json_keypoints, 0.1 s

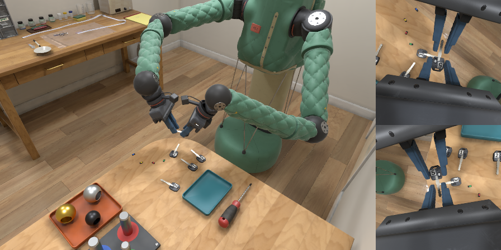R 934 126 88, -24 43 -87, 88 48 0, 15. L 914 164 87, 26 -46 -85, -88 -47 -1, 29. Camera 1428 660 726, -55 -52 -65, -70 71 3
{"right": {"points": [962.1, 74.3, 192.5, 918.3, 118.1, 88.2, 949.1, 134.7, 88.2]}, "left": {"points": [882.9, 219.2, 189.4, 892.0, 152.5, 87.1, 935.4, 175.4, 87.8]}}

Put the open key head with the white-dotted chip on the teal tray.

{"right": {"points": [962.7, 72.7, 193.2, 916.5, 115.2, 88.9, 952.6, 134.5, 88.8]}, "left": {"points": [882.8, 219.3, 189.4, 895.7, 154.6, 87.1, 931.8, 173.7, 87.8]}}
